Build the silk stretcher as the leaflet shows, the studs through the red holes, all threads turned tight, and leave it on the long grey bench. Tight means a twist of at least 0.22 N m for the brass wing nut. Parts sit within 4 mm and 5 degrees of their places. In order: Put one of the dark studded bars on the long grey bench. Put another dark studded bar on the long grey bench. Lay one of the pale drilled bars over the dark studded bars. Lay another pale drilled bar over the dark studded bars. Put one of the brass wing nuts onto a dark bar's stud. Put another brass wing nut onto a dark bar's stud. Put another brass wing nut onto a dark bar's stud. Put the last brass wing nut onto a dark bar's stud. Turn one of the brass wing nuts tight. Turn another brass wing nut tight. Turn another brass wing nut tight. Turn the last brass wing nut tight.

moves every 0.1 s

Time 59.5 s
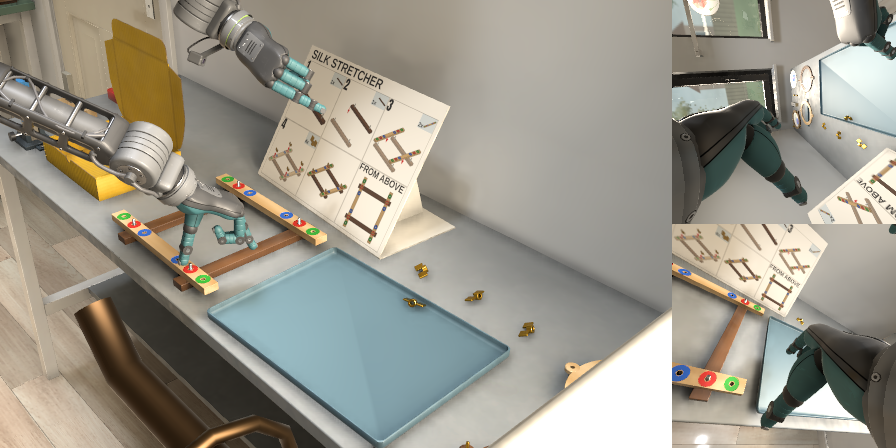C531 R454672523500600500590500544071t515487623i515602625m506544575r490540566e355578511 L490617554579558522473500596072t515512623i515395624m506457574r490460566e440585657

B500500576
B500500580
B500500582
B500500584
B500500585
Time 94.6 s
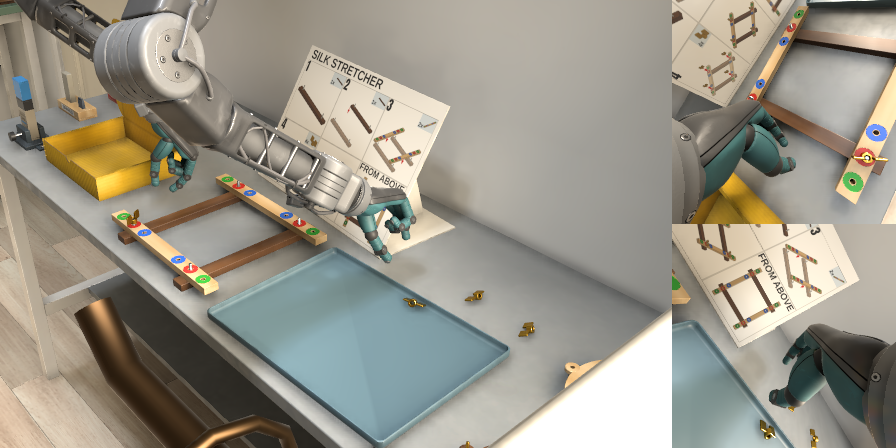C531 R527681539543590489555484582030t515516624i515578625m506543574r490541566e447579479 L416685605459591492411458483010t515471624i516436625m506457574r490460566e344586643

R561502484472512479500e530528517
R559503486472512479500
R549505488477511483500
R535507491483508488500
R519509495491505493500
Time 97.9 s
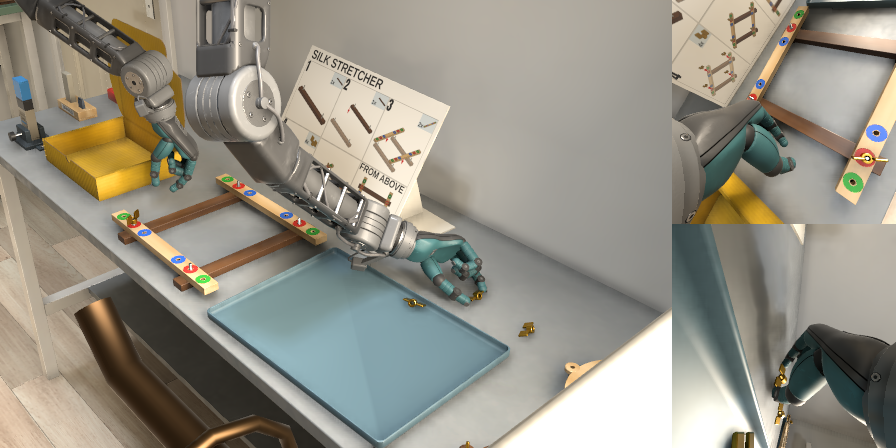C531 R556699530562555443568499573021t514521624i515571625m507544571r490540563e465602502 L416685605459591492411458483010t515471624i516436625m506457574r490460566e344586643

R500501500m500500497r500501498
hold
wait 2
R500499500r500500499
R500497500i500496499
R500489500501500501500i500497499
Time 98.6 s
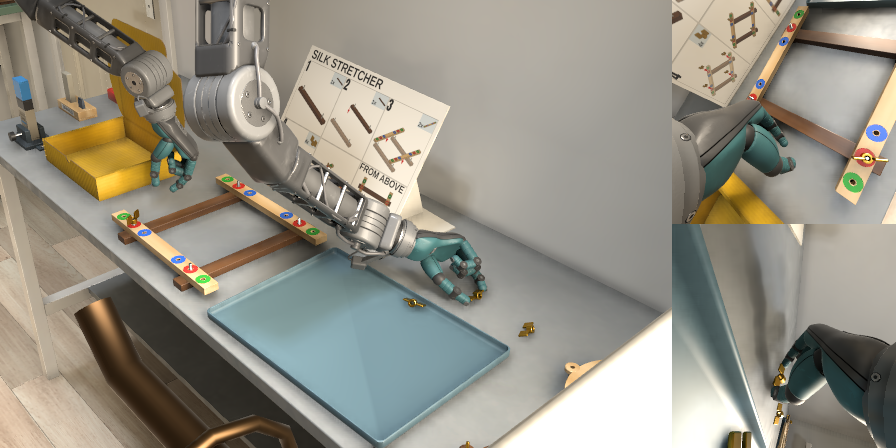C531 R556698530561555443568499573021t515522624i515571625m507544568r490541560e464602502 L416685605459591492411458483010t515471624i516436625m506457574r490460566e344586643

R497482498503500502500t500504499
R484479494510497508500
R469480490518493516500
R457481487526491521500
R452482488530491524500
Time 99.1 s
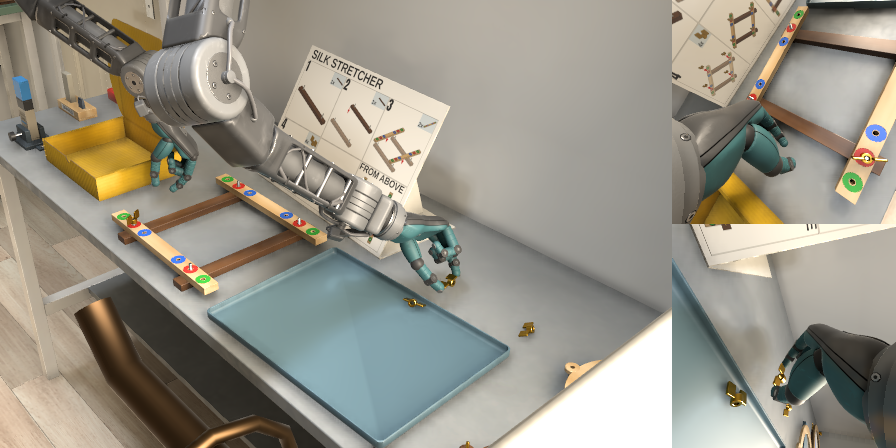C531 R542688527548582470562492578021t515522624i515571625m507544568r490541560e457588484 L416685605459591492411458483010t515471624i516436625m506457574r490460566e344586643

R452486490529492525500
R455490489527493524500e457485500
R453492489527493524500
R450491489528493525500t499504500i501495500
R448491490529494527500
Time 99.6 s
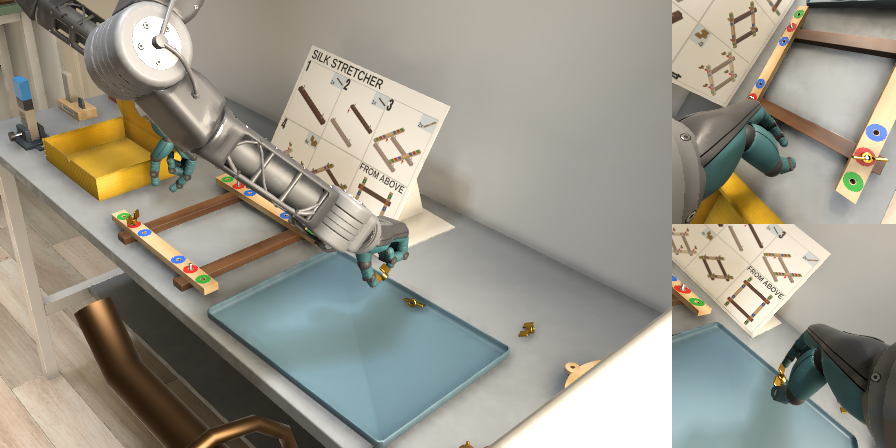C531 R514683523507597521559479578021t514522624i515571625m507544568r490541560e441576479 L416685605459591492411458483010t515471624i516436625m506457574r490460566e344586643

R444492492529495529500e506494493
R440494495527495530500t500506499i500495499m500500499e511497493
R439495497524494529500e513502496
R440497502520494528500e512505499
R442499505515493526500e510506501
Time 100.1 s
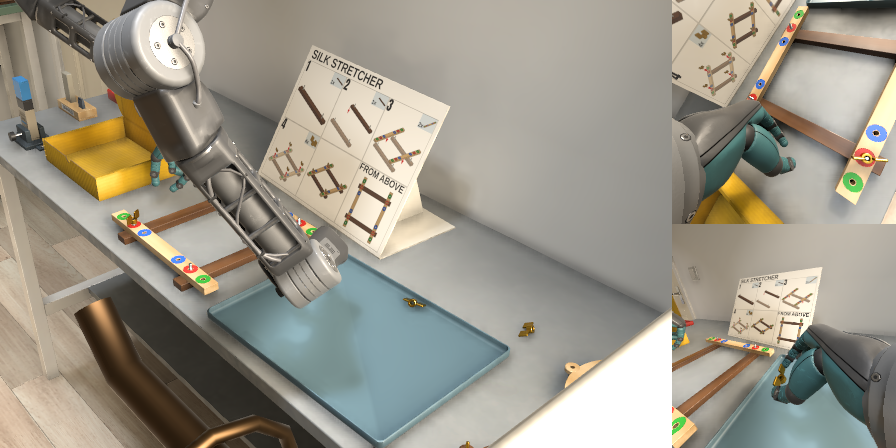C531 R481679524458570558564477573020t514522624i515571625m507544567r490541560e445575477 L416685605459591492411458483010t515471624i516436625m506457574r490460566e344586643

R444501508509492523500e507505501
R447502512505490519500
R449503515501488516500
R452504518498487512500
R456504521495486508500e507497496
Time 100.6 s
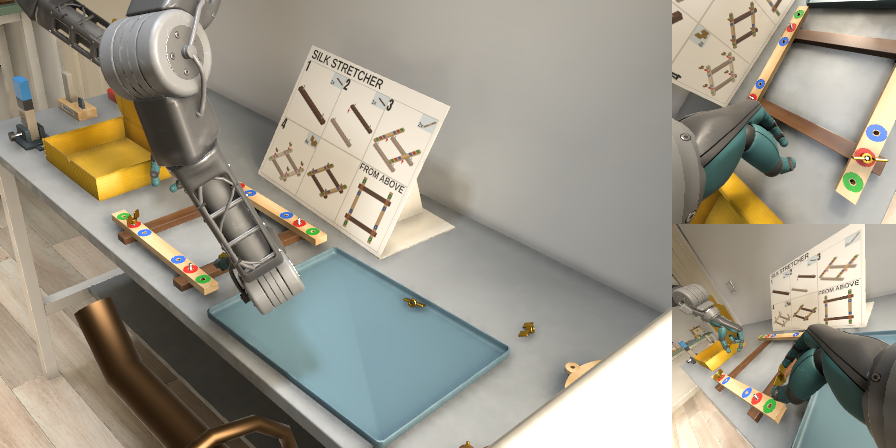C531 R455679530431551551555491583020t514522624i515571625m507544567r490541560e447577477 L416685605459591492411458483010t515471624i516436625m506457574r490460566e344586643

R459505524493484504500e510497495
R466506523493485501500e509500497
R474508521494488500500
R484509514496492499500
R493509507498496499500
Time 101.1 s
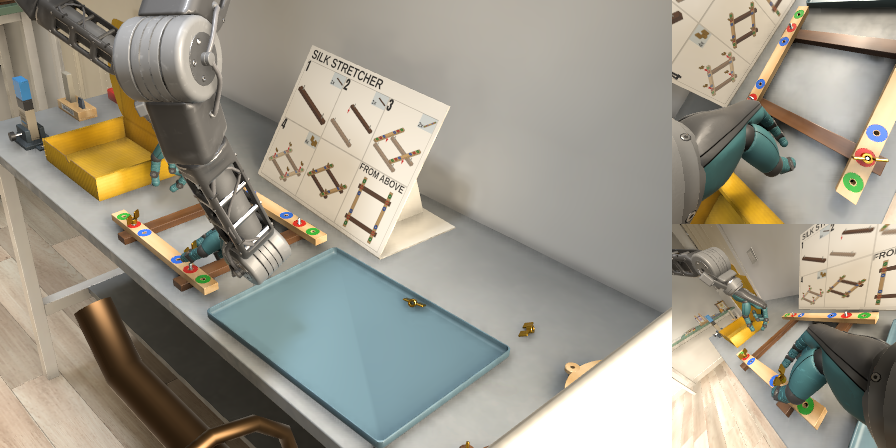C531 R438683540420553528534502594020t514522624i515571625m507544567r490541560e450578477 L416685605459591492411458483010t515471624i516436625m506457574r490460566e344586643

R498508502
hold
Rt500504499
hold
hold
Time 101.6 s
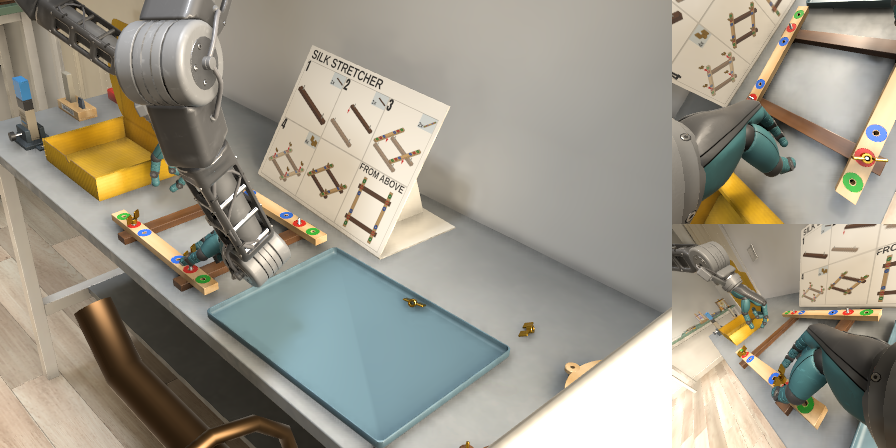C531 R438685541420553527533502594021t514522624i515571625m507544567r490541560e451579478 L416685605459591492411458483010t515471624i516436625m506457574r490460566e344586643

R500501498
R499502497
R499503498501500501500
R500503499
hold
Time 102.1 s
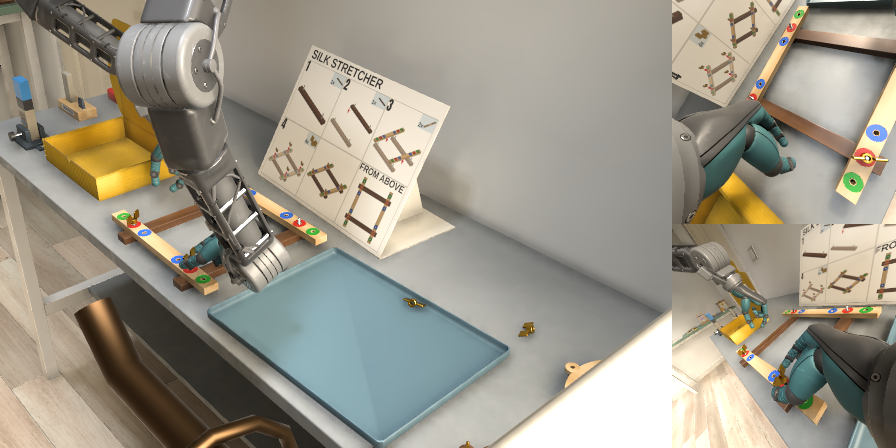C531 R437686540419552528533502594021t514521624i515571625m507544567r490541560e451580479 L416685605459591492411458483010t515471624i516436625m506457574r490460566e344586643

hold
hold
R500501501
R500502501499500500500
R500503501
R500504500
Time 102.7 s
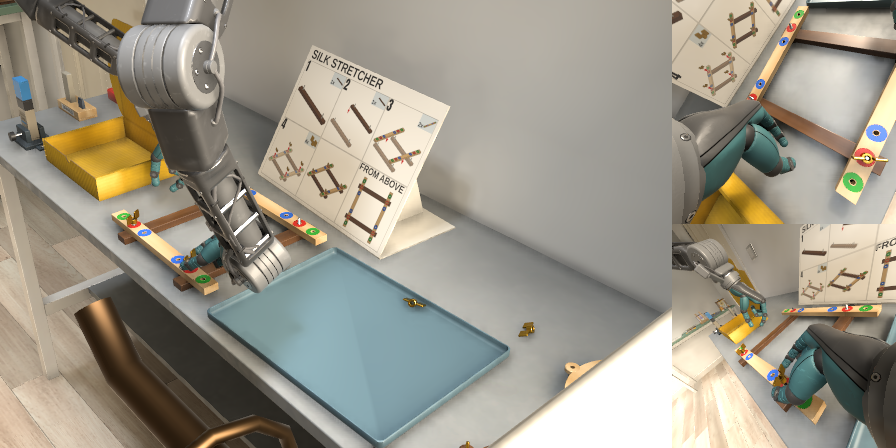C531 R437687540419552527533503594021t514521624i515571625m507544567r490541560e451581479 L416685605459591492411458483010t515471624i516436625m506457574r490460566e344586643

R499503500
hold
R500500500
hold
hold
R500501500
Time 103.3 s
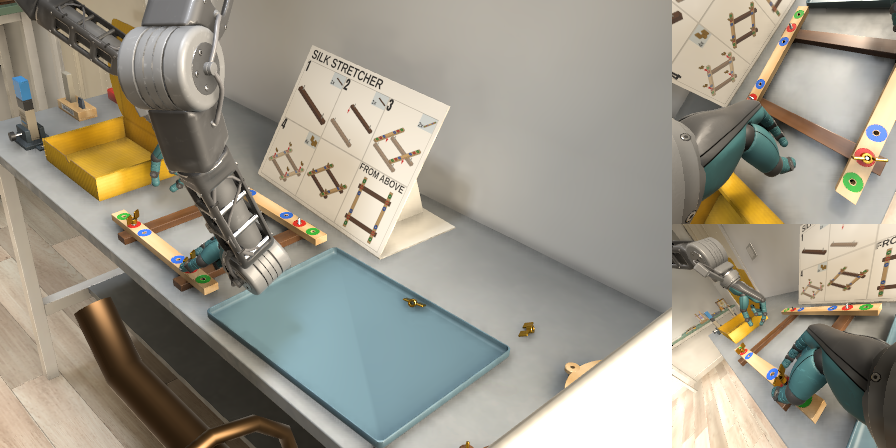C531 R437688540419552527533503594021t514521624i515571625m507544567r490541560e451582480 L416685605459591492411458483010t515471624i516436625m506457574r490460566e344586643

R500503500t500504500i501497500m500500501
Rt500501500i500499500m500500501
Rt500499500i500501500m500500499
Rt500497500i500503500m500500499
Rt500495500i500505500
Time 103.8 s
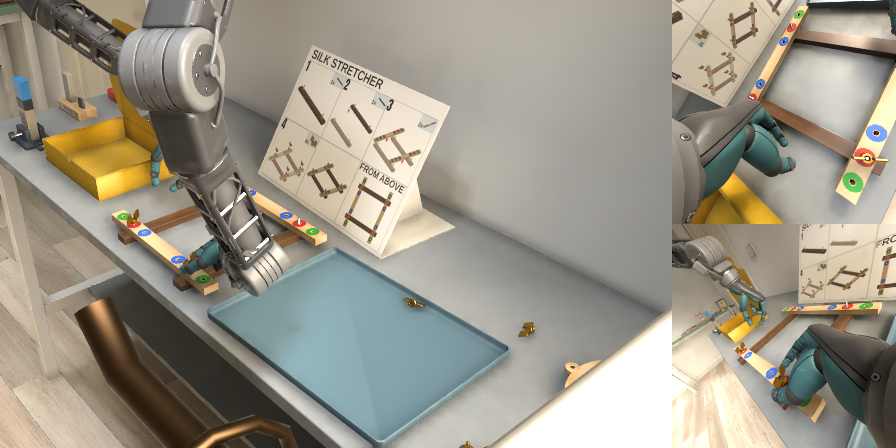C531 R437688540419552527533502594023t513520624i515572625m507544567r490541560e451582480 L416685605459591492411458483010t515471624i516436625m506457574r490460566e344586643

hold
Rt501498500i500503500m500500503r500499503
Rm500500505r500499504
R501498500t501499500i500502500m500500505r500500504
R501490500m500500504r500500503
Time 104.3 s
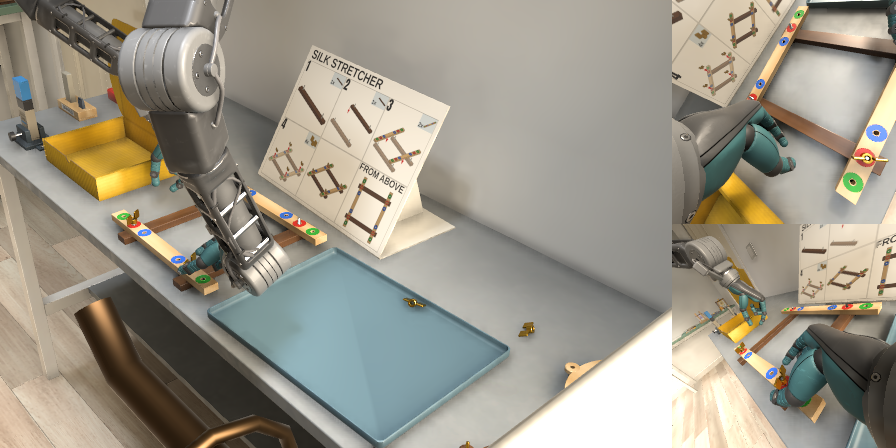C531 R437688540419552527533502594029t514516624i515577626m507543571r490540563e451582480 L416685605459591492411458483010t515471624i516436625m506457574r490460566e344586643

R504484499
R516485496500500499500
R532491493499501498500
R547496489499501496500e520495492
R557498486498502494500e524496493
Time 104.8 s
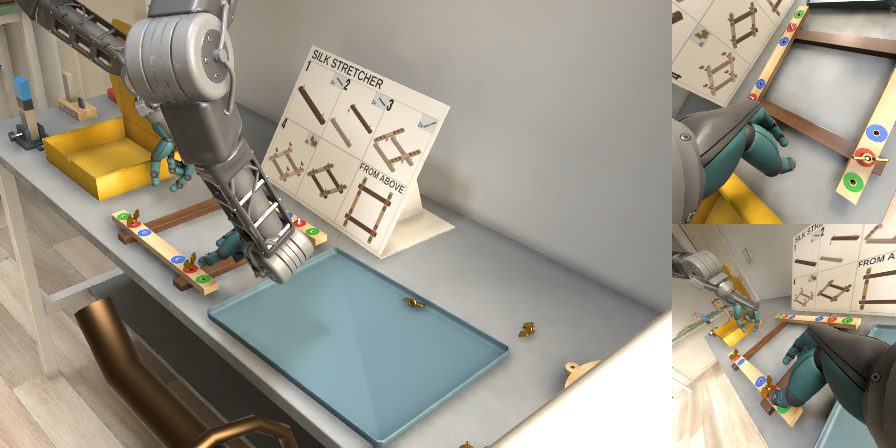C531 R450683537421555527534503594030t515516624i515578626m507543574r490540566e456577475 L416685605459591492411458483010t515471624i516436625m506457574r490460566e344586643

R563497485497502491500
R564497485496502488500
R563497485495502486500
R562497485494502484500
R561497485493502482500
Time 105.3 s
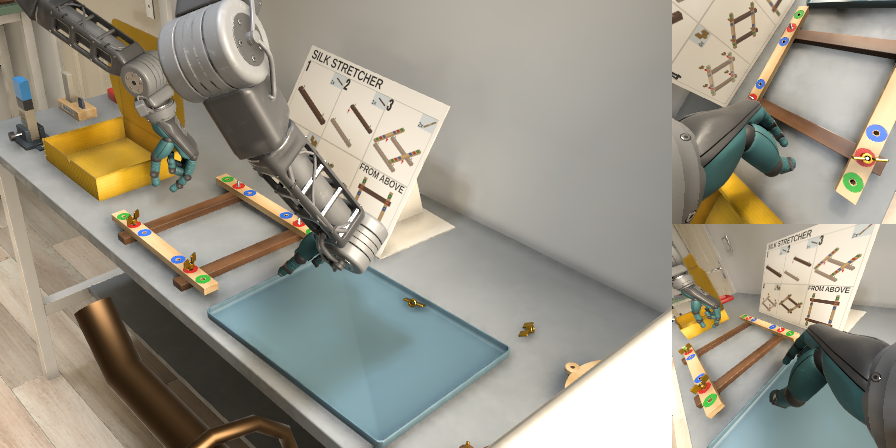C531 R484682529437573524538502592030t515516624i515578626m507543574r490540566e465573471 L416685605459591492411458483010t515471624i516436625m506457574r490460566e344586643

R561497486492502480500e513489493
R561497486491502477500e511489493
R561497486490501475500
R559497486489501473500
R559498487488502471500
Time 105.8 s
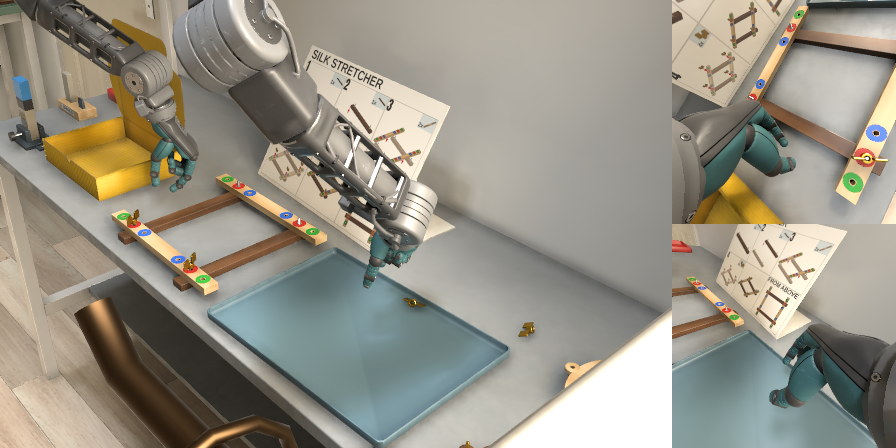C531 R518681520474596511541501591030t515516624i515578626m507543574r490540566e470568469 L416685605459591492411458483010t515471624i516436625m506457574r490460566e344586643

R559499487486502468500
R559499487485502466500e500502502
R559500487484502464500e502507504
R559501487483502462500e503515509
R557503487482502460500e503524515
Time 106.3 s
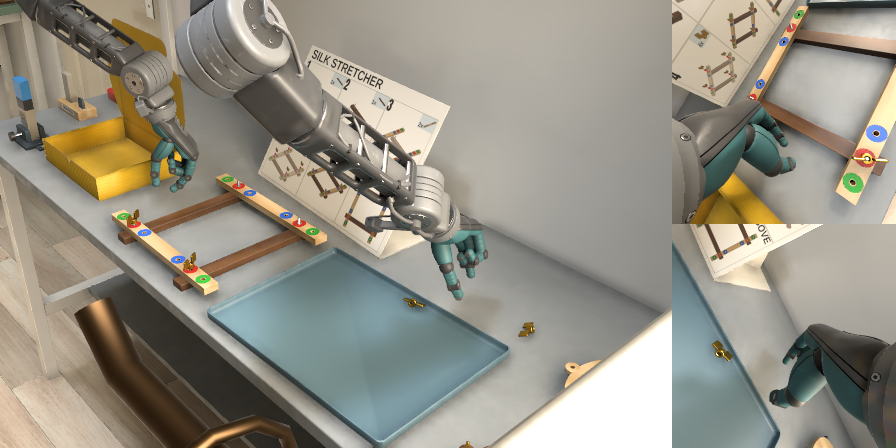C531 R549681513529595486544500590030t515516624i515578626m507543574r490540566e471572470 L416685605459591492411458483010t515471624i516436625m506457574r490460566e344586643

R555504487481502460500e507530521
R544506492484501466500e510531523
R532508494488501475500
R517511497493501486500
R506511499497500495500
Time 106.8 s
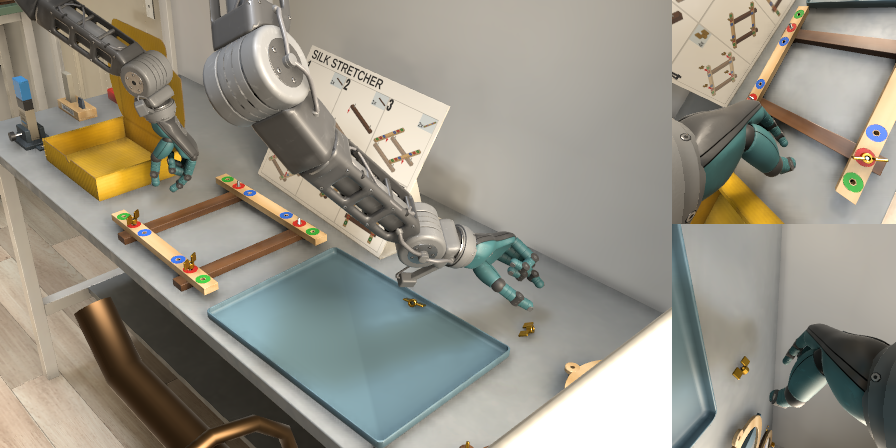C531 R575683507575555463546498589030t515516624i515578626m507543574r490540566e476585481 L416685605459591492411458483010t515471624i516436625m506457574r490460566e344586643

R500507500499500499500
hold
R500501500
hold
R500501500t500501500i500499500
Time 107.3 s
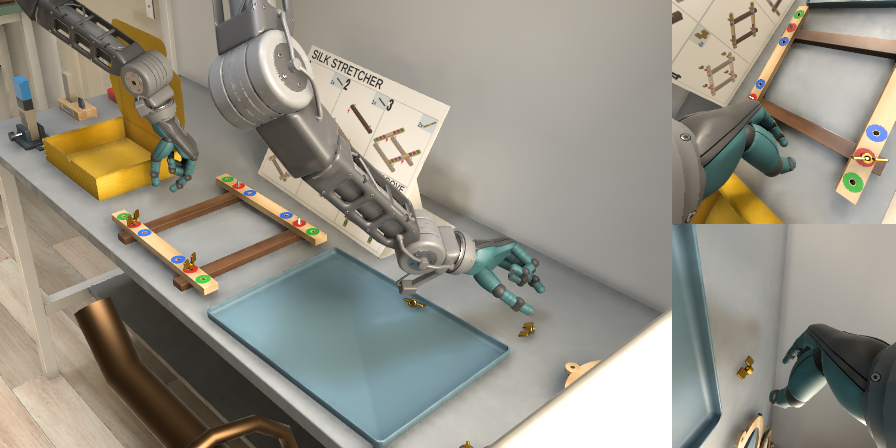C531 R575684506575554463546498589030t515516624i515578626m507543574r490540566e477586482 L416685605459591492411458483010t515471624i516436625m506457574r490460566e344586643

R498507500
R497514501
R497520501
R498522500
R499520500
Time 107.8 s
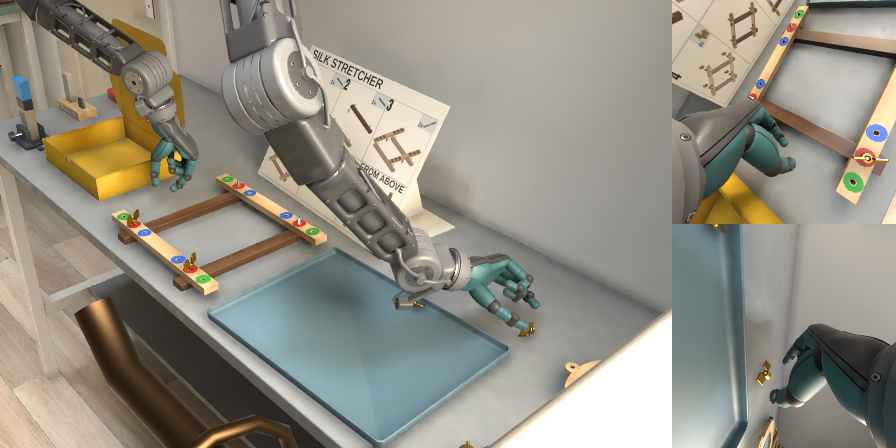C531 R574693507575554463545498589029t515517624i515578626m507543574r490540566e480590486 L416685605459591492411458483010t515471624i516436625m506457574r490460566e344586643

R499517500500500501500
R500510500
R500503500
hold
hold
hold
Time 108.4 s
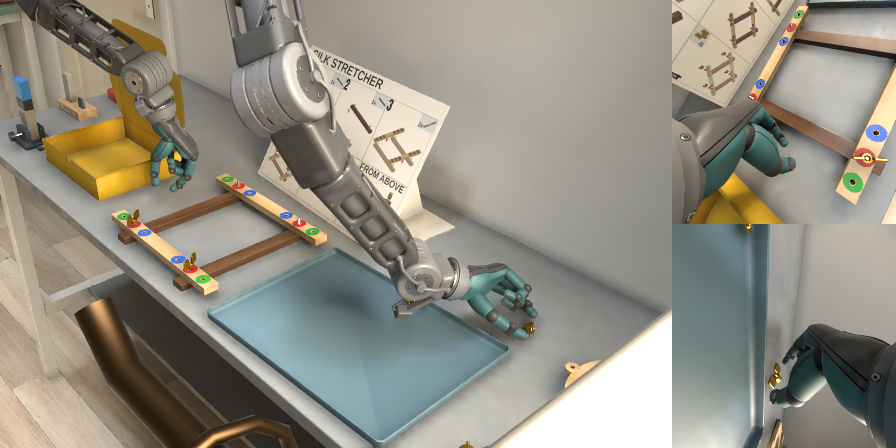C531 R573697507575555463545499589029t515517624i515578626m507543574r490540566e482592490 L416685605459591492411458483010t515471624i516436625m506457574r490460566e344586643

R500503499
R499506499t500501500i500498500
R499506500t501505499i501494499m500500499r500500499
R500504501t500505500i500495500m500500501r500500501
Rt500504500i500495500r500500501
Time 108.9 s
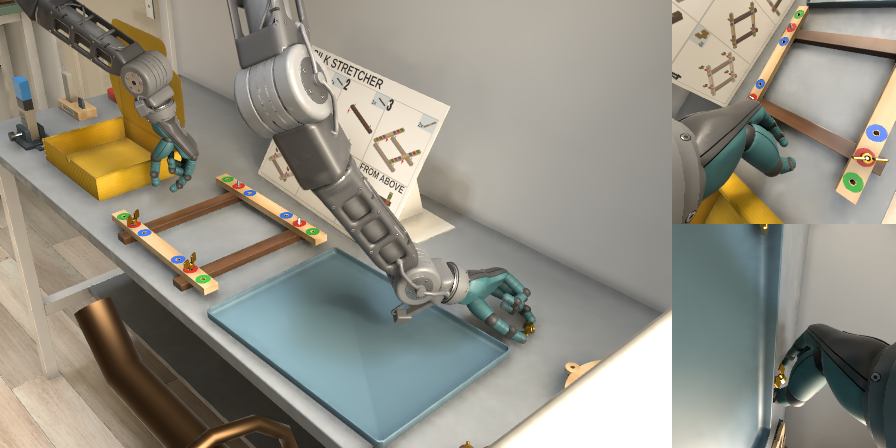C531 R573699507575555463545499589024t514520624i515573625m507543573r490540565e483593491 L416685605459591492411458483010t515471624i516436625m506457574r490460566e344586643

R500501500500499500500t501503500i500496500
Rt502504500i500495500
R500501500500500500500t502501500i500499500
Rt502505499i501495499m500500498r500500498
Rm500500497r500500497
